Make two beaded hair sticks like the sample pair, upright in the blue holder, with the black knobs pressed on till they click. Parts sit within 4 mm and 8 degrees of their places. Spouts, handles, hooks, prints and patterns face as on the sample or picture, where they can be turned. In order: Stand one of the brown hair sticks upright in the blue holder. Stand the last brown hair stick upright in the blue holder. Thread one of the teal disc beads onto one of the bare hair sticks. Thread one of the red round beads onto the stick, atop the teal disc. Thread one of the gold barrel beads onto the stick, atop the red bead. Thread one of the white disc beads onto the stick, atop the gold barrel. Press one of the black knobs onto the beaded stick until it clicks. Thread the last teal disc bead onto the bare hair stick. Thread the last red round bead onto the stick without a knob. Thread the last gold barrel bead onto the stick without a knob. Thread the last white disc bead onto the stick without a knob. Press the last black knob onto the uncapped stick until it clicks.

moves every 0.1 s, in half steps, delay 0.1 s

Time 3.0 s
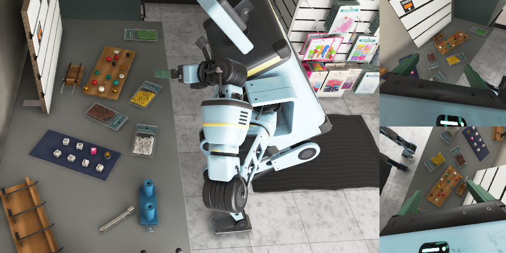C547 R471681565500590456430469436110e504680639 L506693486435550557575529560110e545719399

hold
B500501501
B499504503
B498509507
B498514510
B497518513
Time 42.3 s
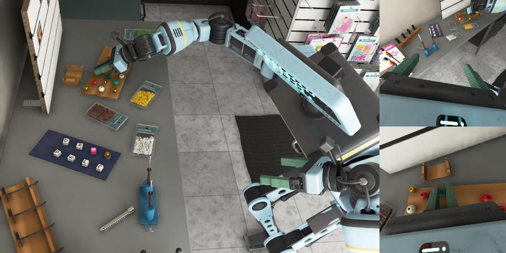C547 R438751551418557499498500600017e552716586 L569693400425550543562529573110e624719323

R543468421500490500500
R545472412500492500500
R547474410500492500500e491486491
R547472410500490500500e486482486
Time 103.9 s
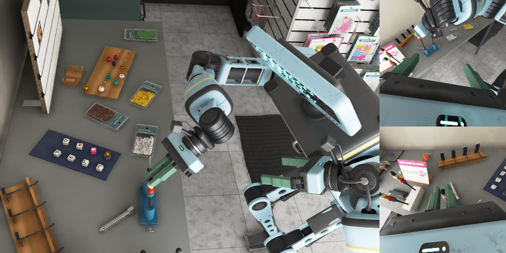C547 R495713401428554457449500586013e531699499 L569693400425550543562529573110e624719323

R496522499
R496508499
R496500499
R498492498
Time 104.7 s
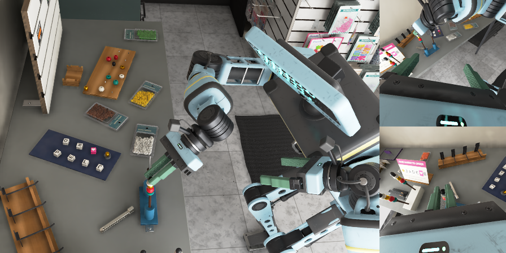C547 R494711401429557458449500586013e532698498 L569693400425550543562529573110e624719323

hold
R503502504
R503506508
R503508508
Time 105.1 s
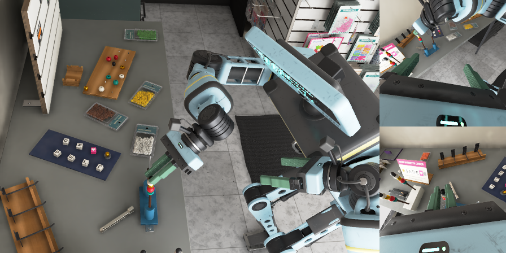C547 R495711401429557458449500586013e532698498 L569693400425550543562529573110e624719323

R500510502
R500508500
hold
R500502500
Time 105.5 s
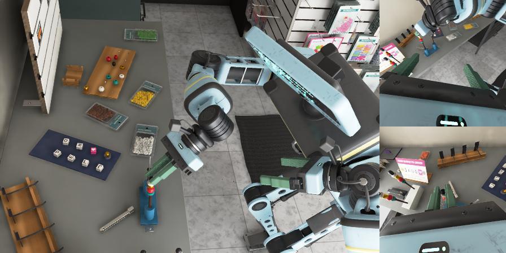C547 R495712402429557458449500586013e531699500 L569693400425550543562529573110e624719323

hold
hold
R500500500500500500510
R500500500500500500509
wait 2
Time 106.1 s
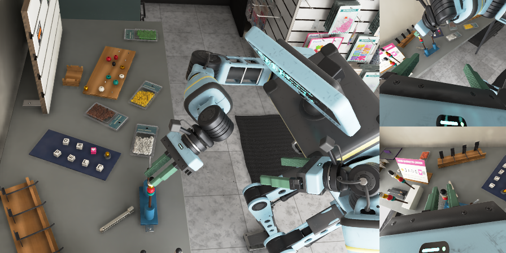C547 R495713402429557458449500586022e531699500 L569693400425550543562529573110e624719323

hold
R505492503
R509480507
R513466520
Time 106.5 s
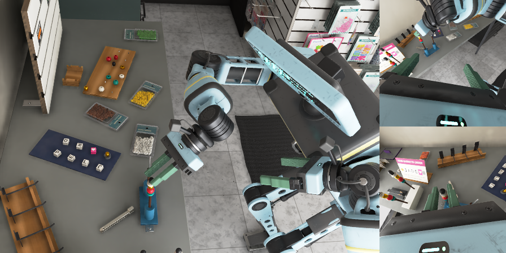C547 R495712402429557458449500586022e531698500 L569693400425550543562529573110e624719323

R512458539500498500500
R498470565
R482490584500498500500
R472502595500496500500e484508595
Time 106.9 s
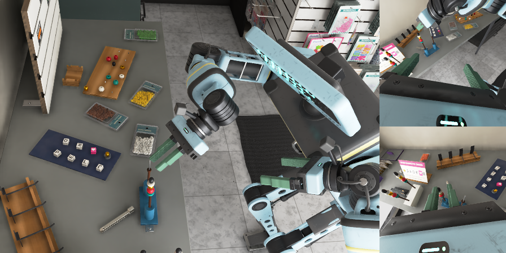C547 R497705411430557458448500586022e530695507 L569693400425550543562529573110e624719323

R469508600
R469510602500498500500
R469510602500496498500
R467510600
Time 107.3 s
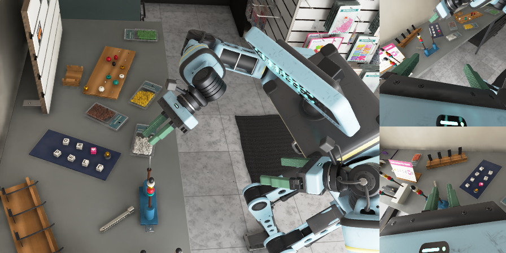C547 R491706432430557456447500585022e527699530 L569693400425550543562529573110e624719323

R467510602500498500500e517518599
R469510602500496500500
R469510602
R467510600500498500500
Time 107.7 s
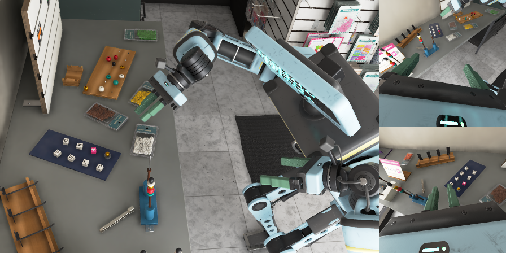C547 R484708455432557454444500583022e531704552 L569693400425550543562529573110e624719323

R467510600500498500500
R469510600500496500500e542516577
R467510600e545512572
R467510602500498500500e546514566
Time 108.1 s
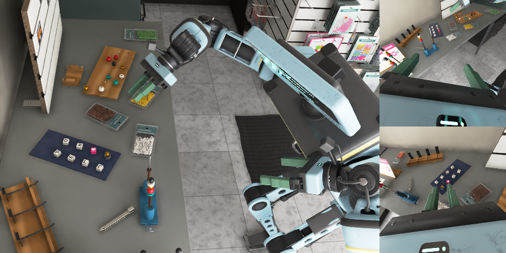C547 R477710477433557453442500582022e539709570 L569693400425550543562529573110e624719323

R467512600500498500506e545514558
R468520598500498500500
R470528594500496500500
R470540594
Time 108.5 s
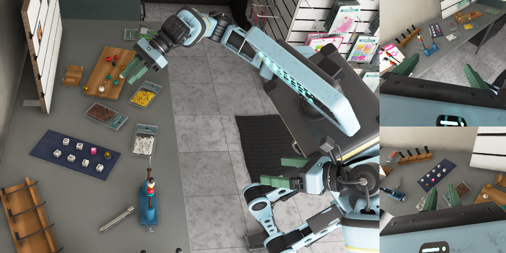C547 R470713500434557451441500581028e549712583 L569693400425550543562529573110e624719323

R469546592500498500500
R471546589500498500500
R471548591500498500500
R472550593500498500500
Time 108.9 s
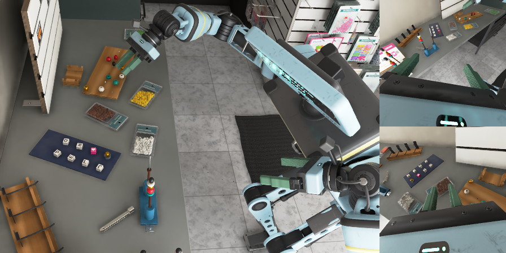C547 R463723520435557450439500579028e558716591 L569693400425550543562529573110e624719323

R471548591500496500500
R471546587
R470548583500498502500e509500507
R473550565500498502500e500506500
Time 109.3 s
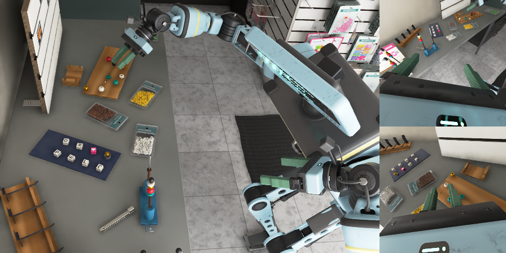C547 R457734540436557448437500578028e563719594 L569693400425550543562529573110e624719323

R476548542500498500500e493510495
R482542517
R490524501
R497512496
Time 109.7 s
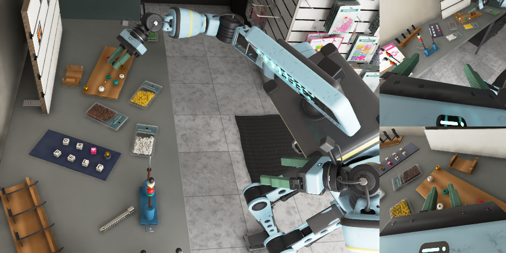C547 R452744550437557447436500577028e562720594 L569693400425550543562529573110e624719323

R500504498
hold
hold
R498508498502498500500
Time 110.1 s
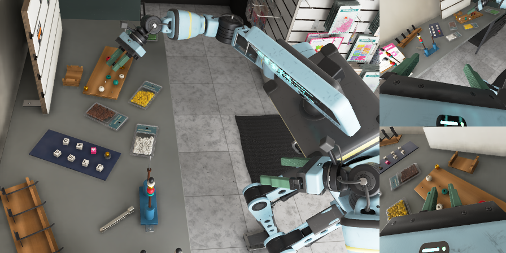C547 R452746550437557447436500577028e562721594 L569693400425550543562529573110e624719323

R493516495
R491526491
R488532490
R489532492
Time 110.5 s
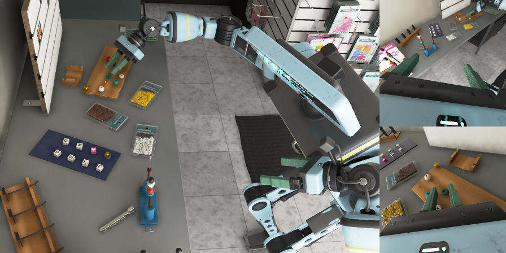C547 R450750549438557447435500576028e560722593 L569693400425550543562529573110e624719323

R491524493
R495514497
R500508498
hold
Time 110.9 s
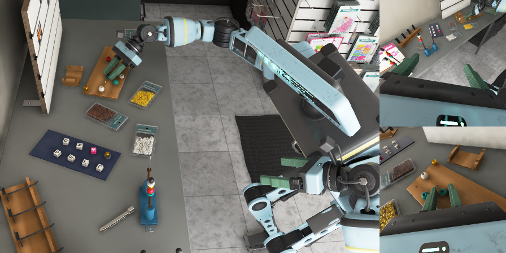C547 R449754548438557447435500576028e558723591 L569693400425550543562529573110e624719323

R500500500
R498500500500500500494
hold
R500498500500500500494
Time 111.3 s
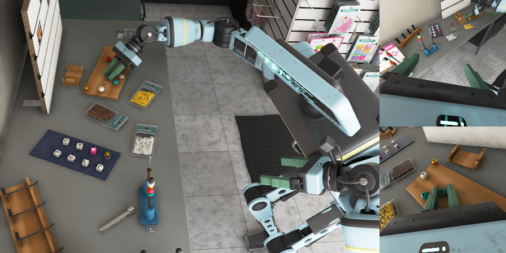C547 R448755547438558447435500576022e558724591 L569693400425550543562529573110e624719323

hold
R500500500500500500494
hold
R500500500500500500494
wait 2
R500492500
